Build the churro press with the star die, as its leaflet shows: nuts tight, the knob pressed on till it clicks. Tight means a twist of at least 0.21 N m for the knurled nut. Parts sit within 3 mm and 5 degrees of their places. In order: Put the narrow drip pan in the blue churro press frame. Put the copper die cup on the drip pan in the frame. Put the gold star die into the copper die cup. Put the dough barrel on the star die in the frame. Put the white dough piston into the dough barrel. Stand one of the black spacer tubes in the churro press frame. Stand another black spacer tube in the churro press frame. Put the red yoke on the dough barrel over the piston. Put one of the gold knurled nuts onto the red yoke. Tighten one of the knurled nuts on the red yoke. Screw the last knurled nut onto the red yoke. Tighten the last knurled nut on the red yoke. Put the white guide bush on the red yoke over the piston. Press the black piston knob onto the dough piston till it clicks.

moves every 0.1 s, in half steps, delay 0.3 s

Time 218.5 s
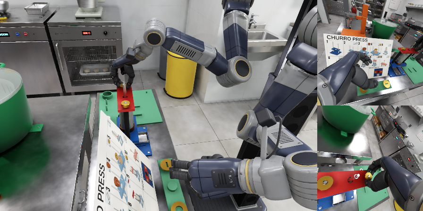C536 R472598416500600500409500542020t515529624i523564625m506563625r490543556l478542551e568577410 L524598328479567572596500528059t515491624i523416625m506416625r490459566l479461560e578600363

R500496506500540500500
R500496506500538500500
R500496506500524500500
hold
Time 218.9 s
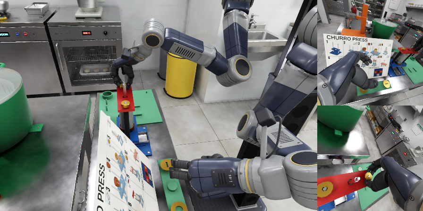C536 R472598416500600500416500554020t515529624i523564625m507563625r490543556l478542551e568575408 L524598329479567572596500528059t515491624i523416625m506416625r490459566l479461560e578600363

hold
R498496507499518498500
R498496507499536498500
R500496506500542500500
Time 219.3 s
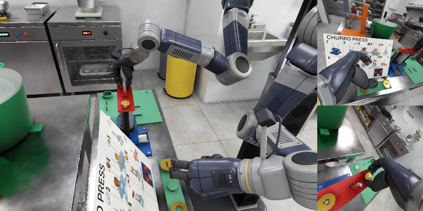C536 R472598416499600500426499568020t515529624i523564625m507563625r490543556l478542551e566573406 L524598329479567572596500528059t515491624i523416625m506416625r490459566l479461560e578600363

R498494507500540500500
R499494508500524500500
hold
R501494507500502500500
